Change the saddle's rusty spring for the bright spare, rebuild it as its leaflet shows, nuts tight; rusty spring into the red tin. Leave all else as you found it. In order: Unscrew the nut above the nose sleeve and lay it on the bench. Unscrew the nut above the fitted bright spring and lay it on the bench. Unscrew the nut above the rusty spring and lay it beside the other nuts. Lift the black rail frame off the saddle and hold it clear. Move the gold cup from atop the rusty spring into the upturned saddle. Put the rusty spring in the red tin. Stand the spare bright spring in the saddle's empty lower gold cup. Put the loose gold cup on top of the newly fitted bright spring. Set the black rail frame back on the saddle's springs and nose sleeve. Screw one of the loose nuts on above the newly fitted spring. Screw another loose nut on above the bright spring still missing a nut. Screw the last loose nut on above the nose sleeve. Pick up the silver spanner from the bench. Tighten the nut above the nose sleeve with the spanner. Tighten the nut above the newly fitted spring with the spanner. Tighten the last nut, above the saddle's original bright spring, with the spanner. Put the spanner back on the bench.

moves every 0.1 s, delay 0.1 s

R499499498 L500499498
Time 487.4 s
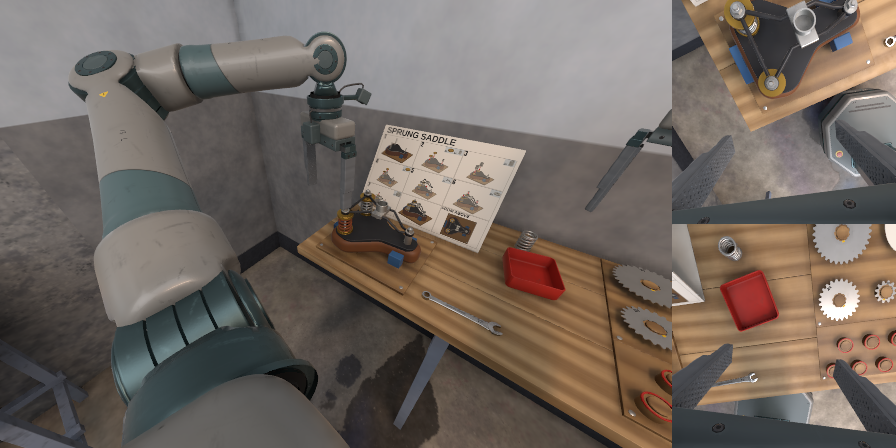C537 R627561328500600500559500419128e609508246 L493572375500600500559500419128e410515361 E554537

B501503502
B503510506
L499499500 B505520513
B508530520
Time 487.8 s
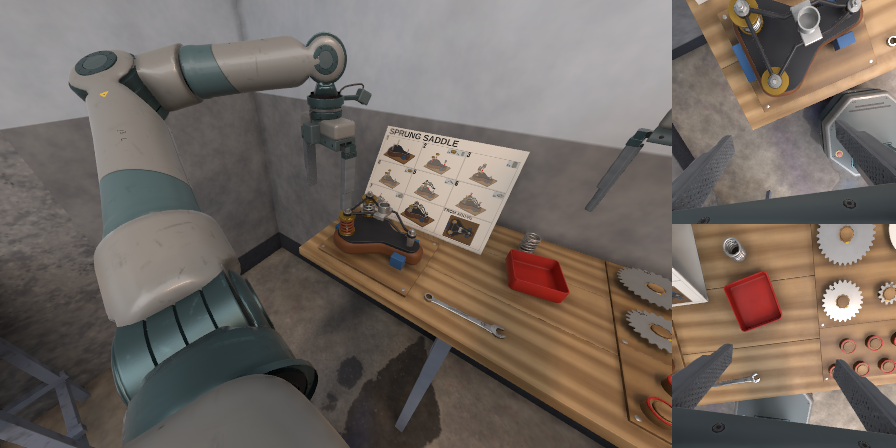C537 R626561329500600500559500419128e608509248 L493572375500600500559501419128e410516362 E554537

B511539526
B513548532
B514555536
B515561540
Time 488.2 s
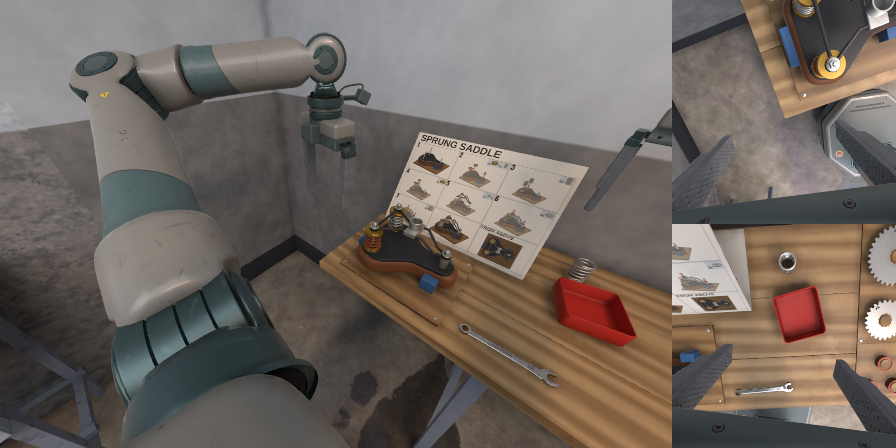C537 R626561329500600500559500419128e608509247 L493572375500600500559500419128e410516361 E554537

B516565543
B517568545
B517568546
B516568545
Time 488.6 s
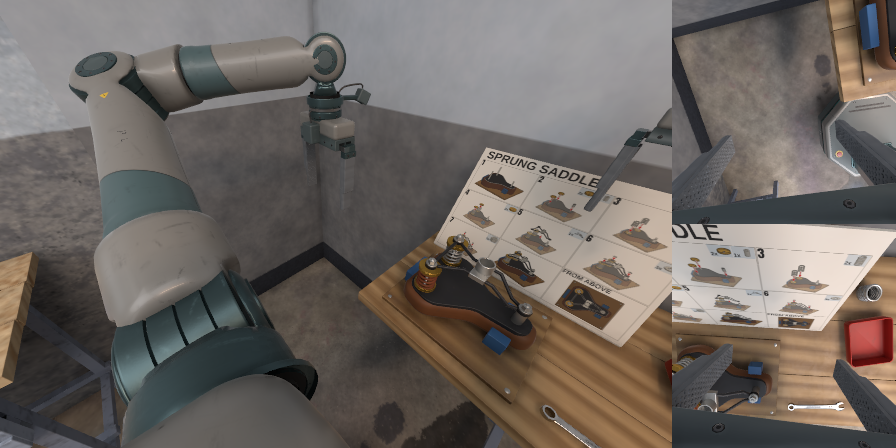C537 R626561328500600499559500419128e610508241 L493572375500600500559500419128e414516358 E554537

B516565543
B515561541
B514556538
B513549533
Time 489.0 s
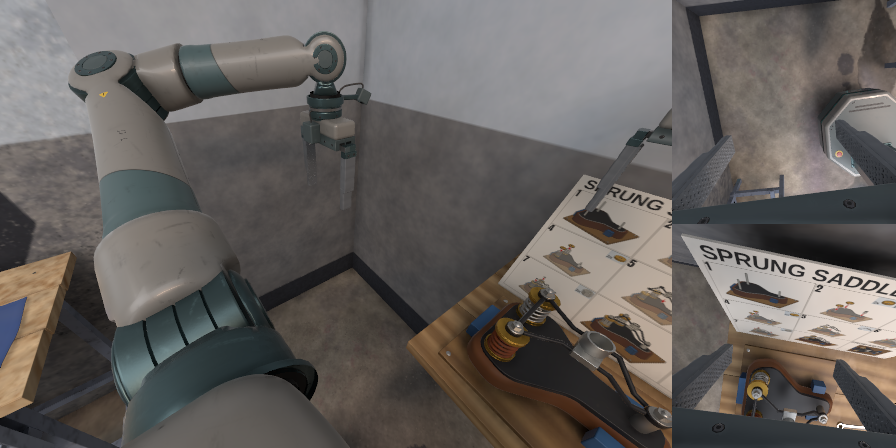C537 R626561328500600499559500419128e609508245 L494572375500600500559500419128e410515360 E554537

B511541527
B509531521
B506522514
B503511508
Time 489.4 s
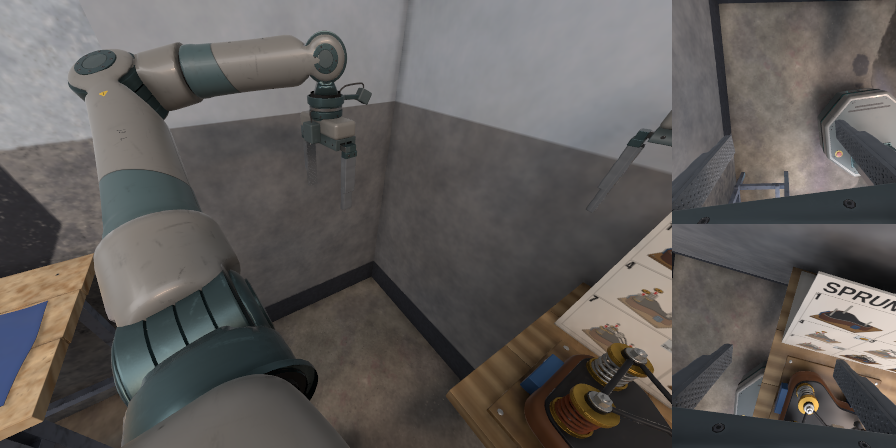C537 R627561328500600499559499419128e609508245 L494572374500600500559500419128e411515359 E554537

hold
R500499497
hold
hold
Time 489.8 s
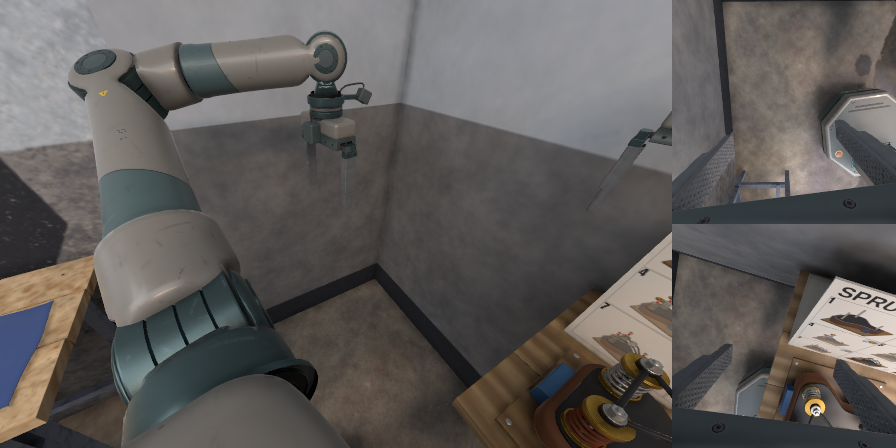C537 R627561328500600500559500419128e609508246 L494572375500600500559500419128e410515361 E554537

hold
hold
hold
hold
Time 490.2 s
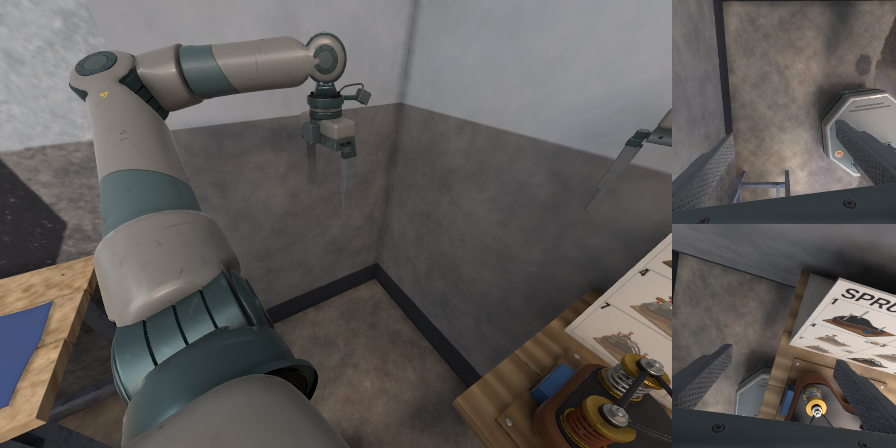C537 R626561328500600500559500419128e609508246 L494572375500600500559500419128e411515360 E554537

hold
hold
hold
E493500
E474499
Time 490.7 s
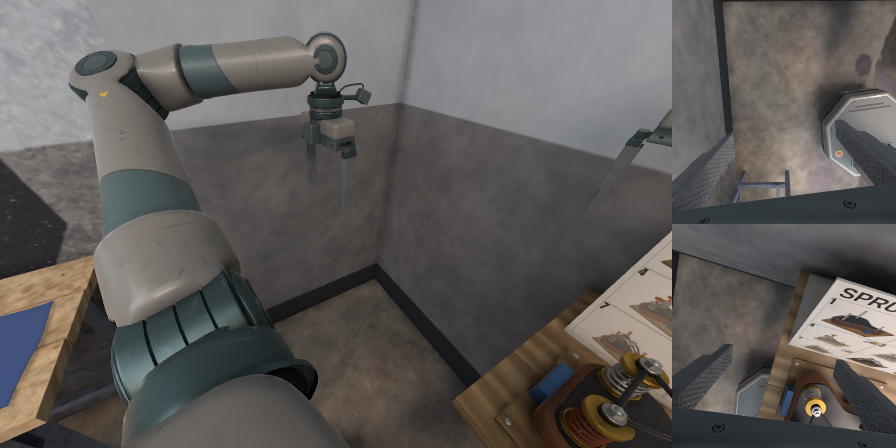C537 R626561329500600500559500419128e608508247 L493572375500600500559500419128e410515360 E554537

E445499
E413498
E383497
E359496
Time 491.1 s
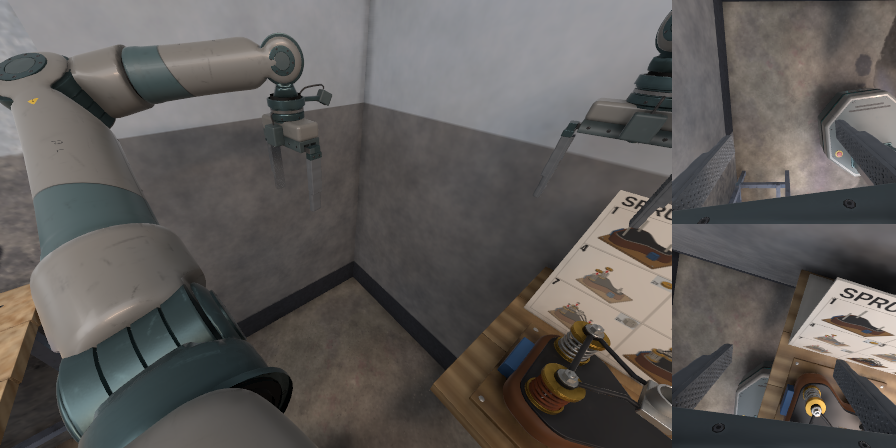C536 R591561362500600500580500440128e598509278 L451572367500600500580500440128e375515329 E537536

E342496
E333496
E333496
E341496
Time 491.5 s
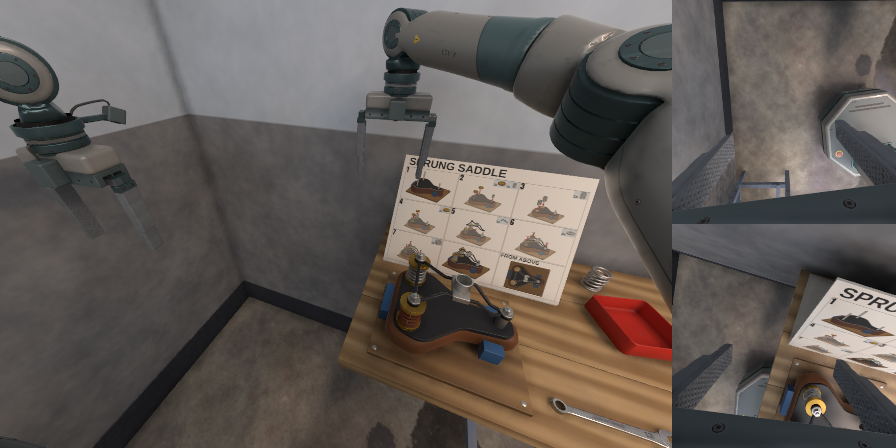C535 R488561390500600500600500503128e545509329 L374572307500600500600500503128e339516230 E498535

E357496
E382497
E412498
E446499
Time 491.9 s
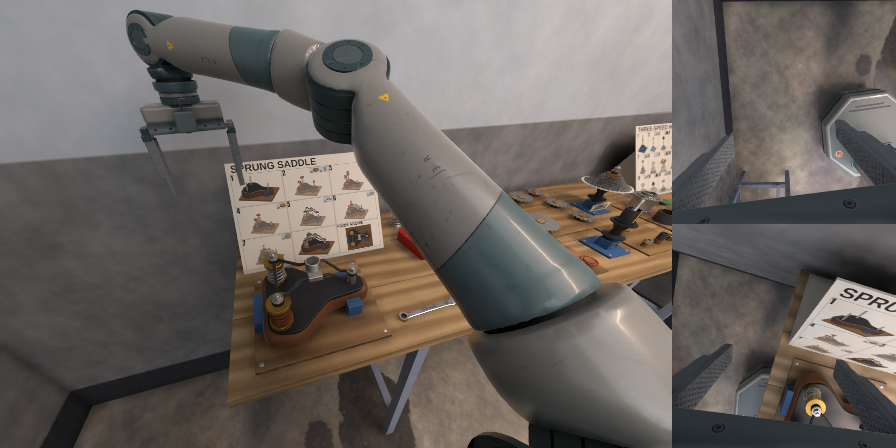C535 R411562365500600500586500550128e491509339 L352573238500600500586500550128e358516154 E470535

hold
hold
hold
hold
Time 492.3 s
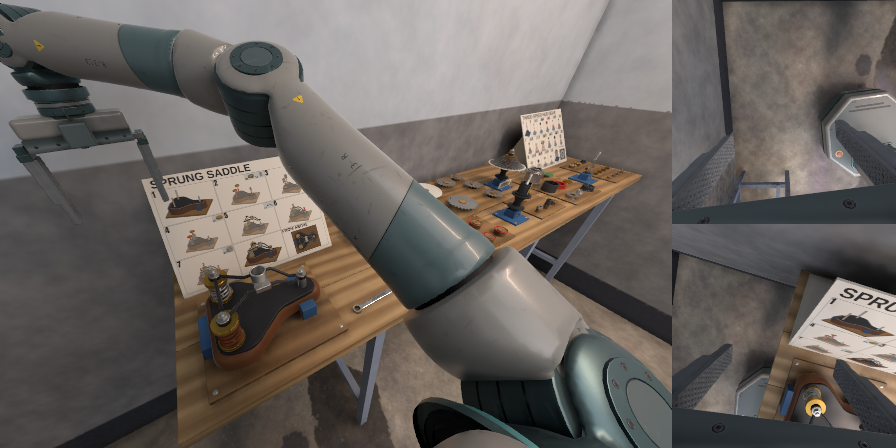C534 R393562352500600500579500562128e476509337 L352573217500600500579500562128e369516135 E462535

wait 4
L501499499
L501499498
L501499496500499500500
L501499495e501502497
L501500493501498500500e502504495
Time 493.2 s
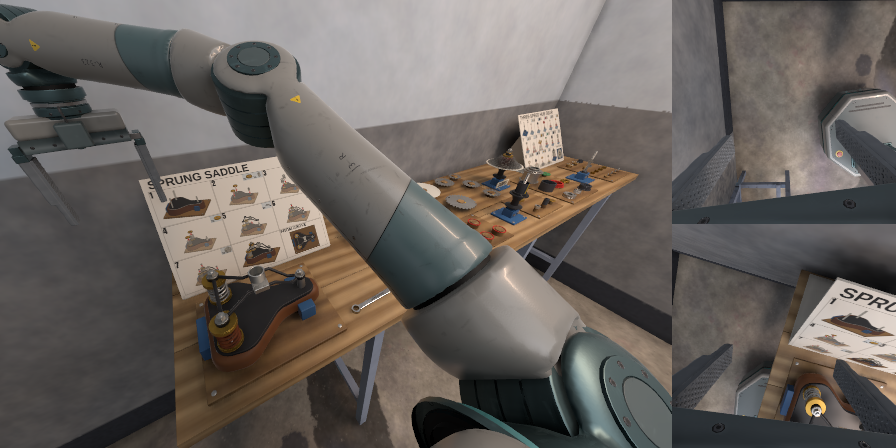C534 R393562352500600500579500562128e476509337 L351573217500600500578500562128e369517134 E462535

L500500492e502505494
L500501492501498499500e502507493
L500501491501498499500e502508493
L500502490501498499500e502509492
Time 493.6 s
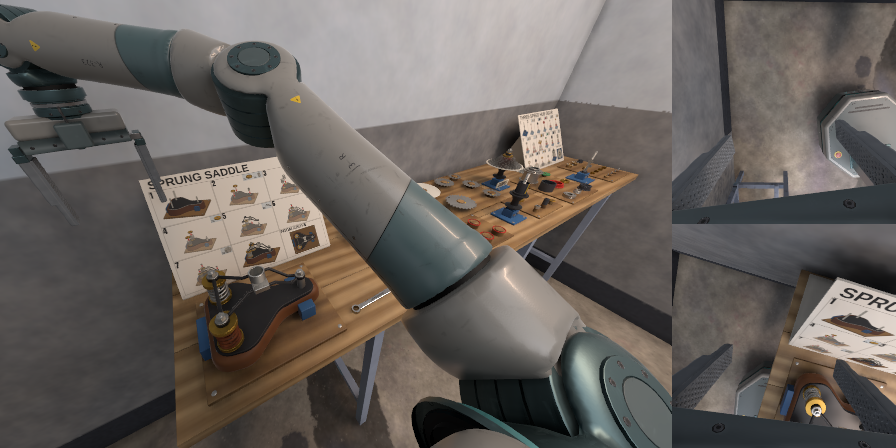C534 R393562352500600500579500562128e476509337 L351573214501600501577498564128e370520132 E462535

L500502489501498499500e502510492
L501503489501498499500e502511491
L501503489501498499500
L501504490501498499500
